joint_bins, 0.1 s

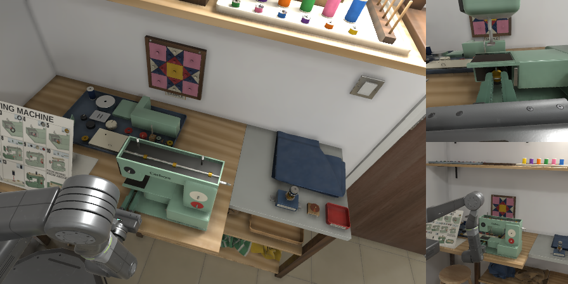R joints 78 80 90 102 88 8, 372 -360 57, 100 -1 0, -1 -100 3, 13. Torso joints 526. Base. Camera -12 -622 892, 64 5 -77, 22 -97 12

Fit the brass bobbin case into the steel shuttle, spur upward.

127 128 128 129 128 128 1 128 128 128 128
